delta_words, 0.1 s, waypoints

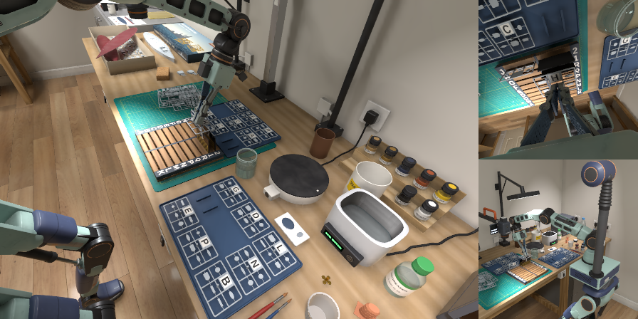R -103 422 642, -36 91 -22, 52 0 -86, 3. Base. Camera 1338, 4 68 73, 100 -6 0

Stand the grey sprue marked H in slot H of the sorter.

R right 0 tipaway 0 close 3 B499500500
